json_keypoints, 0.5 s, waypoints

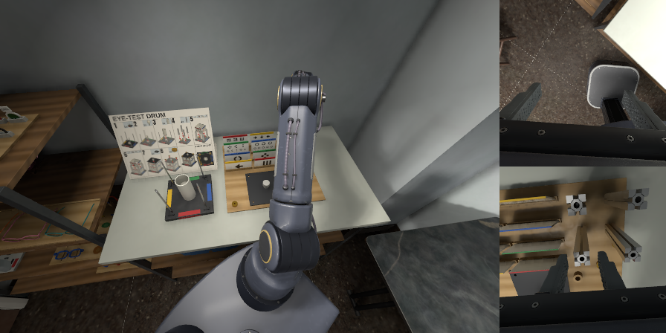R 398 -645 1023, 0 0 -100, -56 -83 0, 40. L 423 330 1174, 0 0 -100, 0 -100 0, 110. Base. Head -42 52. Camera 28 -51 1601, 46 -41 -79, -67 -74 0
{"right": {"points": [398.7, -645.1, 1143.0, 415.2, -620.6, 1022.9, 381.8, -670.3, 1023.1]}, "left": {"points": [423.4, 330.4, 1293.6, 423.2, 265.4, 1173.6, 423.2, 395.4, 1173.6]}, "base": [0.0, 0.0, 0.000], "head": [-0.736, 0.907]}

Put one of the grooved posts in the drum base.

{"right": {"points": [398.0, -644.4, 1102.4, 406.4, -631.3, 982.4, 388.6, -657.7, 982.5]}, "left": {"points": [423.4, 330.4, 1293.6, 423.3, 265.3, 1173.7, 423.3, 395.3, 1173.6]}}
